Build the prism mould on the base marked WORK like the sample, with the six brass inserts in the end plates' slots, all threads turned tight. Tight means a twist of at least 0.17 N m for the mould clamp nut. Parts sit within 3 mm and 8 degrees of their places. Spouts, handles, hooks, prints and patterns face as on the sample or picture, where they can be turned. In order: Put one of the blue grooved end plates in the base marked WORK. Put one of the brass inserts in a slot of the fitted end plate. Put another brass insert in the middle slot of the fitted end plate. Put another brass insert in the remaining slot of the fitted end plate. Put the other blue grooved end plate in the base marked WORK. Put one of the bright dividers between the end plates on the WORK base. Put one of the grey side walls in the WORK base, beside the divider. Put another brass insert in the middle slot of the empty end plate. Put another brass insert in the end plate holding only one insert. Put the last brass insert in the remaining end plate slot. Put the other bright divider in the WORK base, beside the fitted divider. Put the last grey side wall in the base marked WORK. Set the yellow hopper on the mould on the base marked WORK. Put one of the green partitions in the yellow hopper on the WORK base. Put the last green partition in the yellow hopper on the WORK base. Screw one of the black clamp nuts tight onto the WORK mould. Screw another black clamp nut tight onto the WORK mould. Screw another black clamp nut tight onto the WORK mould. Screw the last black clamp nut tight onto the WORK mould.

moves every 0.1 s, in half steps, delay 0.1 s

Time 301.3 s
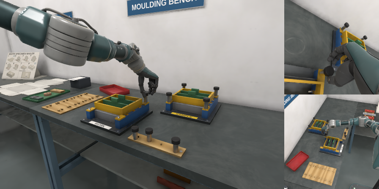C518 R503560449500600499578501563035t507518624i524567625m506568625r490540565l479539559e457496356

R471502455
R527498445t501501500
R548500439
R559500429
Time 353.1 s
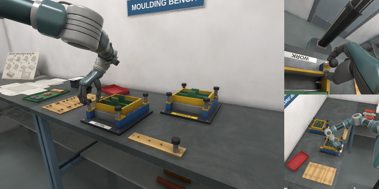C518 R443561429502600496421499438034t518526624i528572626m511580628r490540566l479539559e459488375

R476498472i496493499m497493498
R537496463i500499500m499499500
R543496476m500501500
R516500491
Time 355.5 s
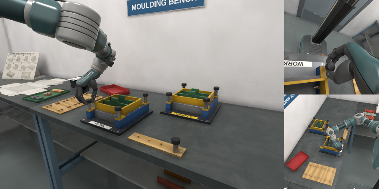C518 R440560427500600498409499459018t511530624i526560625m508565625r490541557l479541552e460488365

R496498501500548500500t510531488i495486495m498485494r499501499l500501499
R494498502502548499500t513535485i495484494m498482492r500502499
R496498501500494500500t515538482i496482492m498480490
Rt516539482
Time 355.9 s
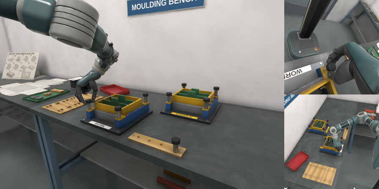C518 R440560426500600498401500485018t507530623i524560625m507565625r490542556l478542551e461487359

Rt517539482i497483493
Ri496482492m499481491
hold
Rt515541480i496481492m500480491
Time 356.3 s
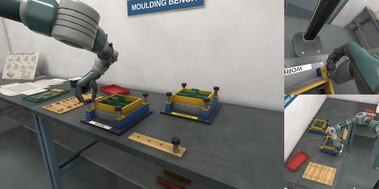C518 R440560426500600497404499472018t510530624i524560625m505565625r490543556l478542551e460488362

R496498501500510500500
R496498501500520500500
R498500501502526499500t516541479i496480491m497479490
R498498501502526499500
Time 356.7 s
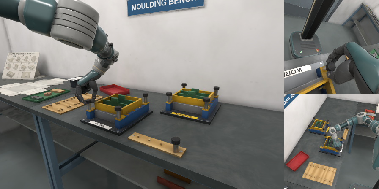C518 R440560426500600497402499481018t510530624i525560625m508565625r490543556l478542551e460487361

R496498501499518498500
hold
R496498501500504500500t518540479i495479491m503482491
hold
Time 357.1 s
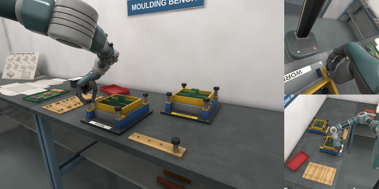C518 R440560426500600497400500490016t510530623i525560625m502563624r490543556l478542551e460487358

Rt516534485i496483493m502485493
Rt507514497i499493498m500494498
Rt500499500i501500500m499500500
Rt500499500i500501500m499501500
Rt501499500i500502500m499501500
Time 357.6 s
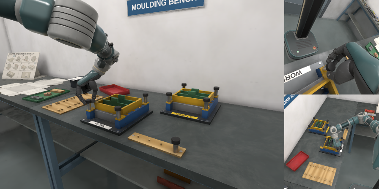C518 R440560426500600497400500491020t509528624i525562626m503564625r490543556l478542551e460487358

Rt501499500i500502500m499502500
Rt501495500i500506500m499505500r500499501l500500501
Rt504490500i500512499m501511500r500498504l500498504
Rt504492500i499511499m503508500l500499503
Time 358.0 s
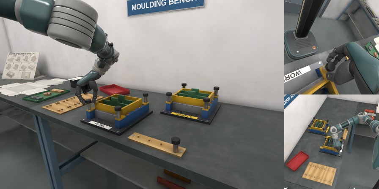C518 R440560427500600497400500491032t511523624i525569626m502570625r490542557l478541552e460487358

Rt504496500i499505500m503504500r500499506l501498505
Rt502500500m503500500r500499505l500500503
R497498499r500499504l500500503
Ri499499500r500500502l500500502
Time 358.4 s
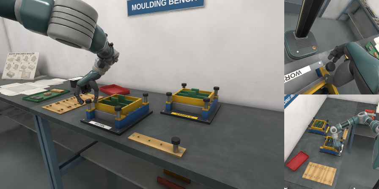C518 R440560427500600497400500491040t514519624i524574625m505574625r490540563l478540557e460487358

R497496499r500500502
R497494499
R497480499l501500501
R497464499
R508456491502508499500
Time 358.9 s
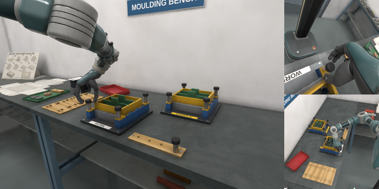C518 R440557426500600497400500491040t514519624i523574625m506574625r490540566l479540559e461486357

R524458482502520499500l500499501
R547468462500538500500e501464437
R567480447500554500500e496460421
R580490439500562500500e488460409
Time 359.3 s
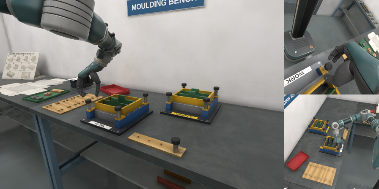C518 R445550423500600498400500506040t514519624i523574625m506574625r490540566l479539560e461481349

R583496436502566499500
R585498436502568499500
R585500436499568498500
R585500436499566498500
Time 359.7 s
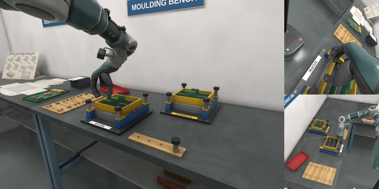C518 R463549409499600499414500551040t514519624i523574625m506574625r490540566l479539560e458473330

R585498436502566499500
R585502436502566499500
R585508436500568500500
R583514436499568498500
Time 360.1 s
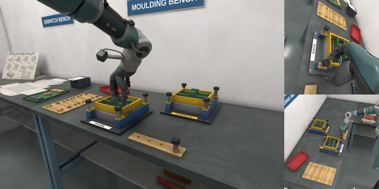C518 R481549396499600499448500586040t514519624i523574625m506574625r490540566l479539560e453465319

R583520436499566498500
R583524436501566497500
R585526436502568499500
R584526434500568500500
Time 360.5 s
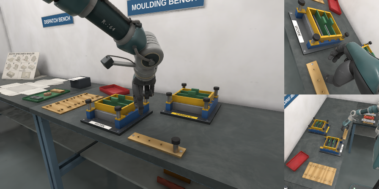C518 R502554380499600500502500600040t514519624i523574625m506574625r490540566l479539560e450461315

R581528437500566500500
R574532443499560498500
R566536450499554498500
R544536467499538498500
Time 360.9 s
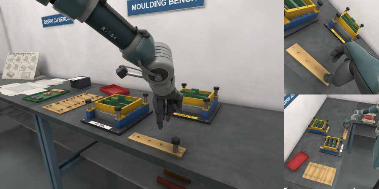C518 R519561367499600500546500589040t514519624i523574625m506574625r490540566l479539560e451464317

R521534485500520500500
R505522496500508500500
hold
hold
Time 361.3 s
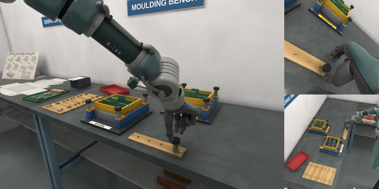C518 R524567363499600500559500581040t514519624i523574625m506574625r490540566l479539560e452467319

hold
R497506503t501502500i500498500m500498500
R499514503t501504500i500495500m500496500
R499524503t501504500i500495500m500496500
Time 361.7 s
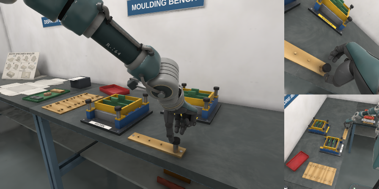C518 R524567364500600500559500581039t514520624i523573625m506574625r490540566l479539560e453468319

R498524501t500504500i500495500m500496500
R496516501t500503500i500495500m500496500
Rt500503500i500495500m500496500
Rt500503500i500495500m500496500
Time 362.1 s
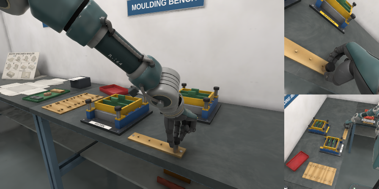C518 R524572364499600500559500581028t515524624i523567625m506569625r490540566l479539560e453471321

Rt500503500i500495500m500496500
Rt500504500i500497500m500496500
Rt500499500i500500499m500496500
Rt500504499i500497499m500499499
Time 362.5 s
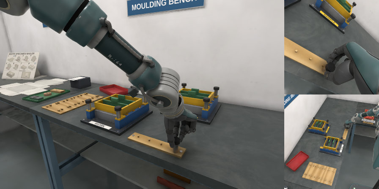C518 R524572364500600500559500581023t515526625i524563626m506564625r490540566l479539560e453471321

R496496499t501512497i499493498m500496498r500500498l500501498
R496480499t501516496i499492498m500496498r500500497l501500497
R496462501m500495498l501501497
R488450516499494498500i499492498m500494498r500500497l501501497
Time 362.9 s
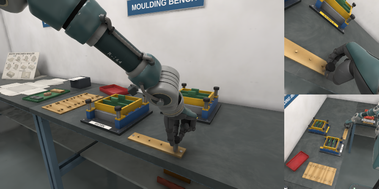C518 R524570364500600500559500581020t515527624i524561625m506564625r490540564l479539558e453470320

R478448536500488500500r500500497
R463452564500482500500t502516496i498491497m500493497l500500498
R451458584500476500500t502518495i498490497m500492497r500500497l500500498
R443464598500470500500t503520494l500500498
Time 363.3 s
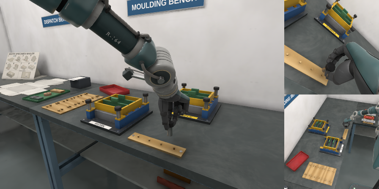C518 R519561373500600500550500586020t515527624i524561625m506563625r490540560l479540555e452465317

R441466600500470500500r500501497l500501498
R439468601500470500500l500501498
R439468601500470500500i498489496m499491496
R439470601500468500500r499501499l500501498
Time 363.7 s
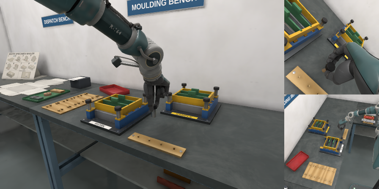C518 R507554394500600500530500595020t515528624i524561626m507564625r490541557l478541552e453465319

R439470601500468500500
R439470601500470500500
R439468601501470502500m500492497r500502499
R439470601501470502500
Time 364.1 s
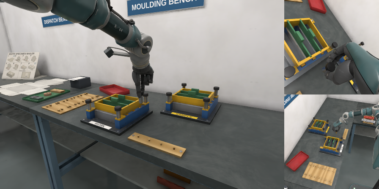C518 R494548418499600499505501600019t515527624i524561625m506563625r490542556l478542551e457472328

R439470601500470500500
R439476601500470500500
R439482601500470500500
R439496601500468500500e513528588
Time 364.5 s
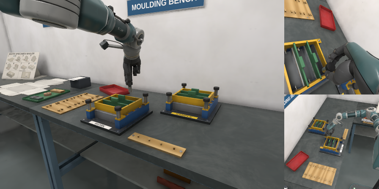C518 R482543440499600499483501599019t515527624i524561625m506563625r490543556l478542550e460479343

R439506601502468499500
R441518600502470499500
R443528593500472500500
R452536576500478500500
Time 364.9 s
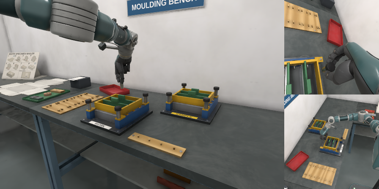C518 R472546459499600499464501593019t515527624i524561625m506563625r490543556l478542550e461484358

R464542553500484500500
R481544527
R492536509502498499500
R497520499
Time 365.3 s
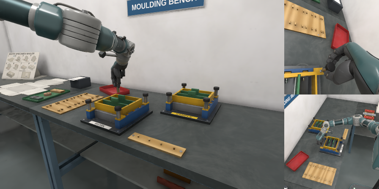C518 R466555469499600498455501589019t515527624i524561625m506563625r490543556l478542550e459490372

hold
R497498499
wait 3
R497498499
hold
R497498499
hold
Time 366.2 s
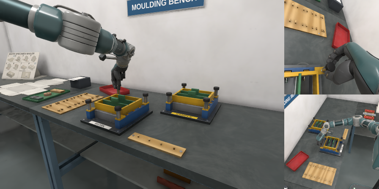C518 R466557468499600499455500589019t515527624i524561625m506563625r490543556l478542550e458492372

hold
R499502498501500502500
R501506497503500503500
R499506498503500503500
R497506499501500502500
R496506499
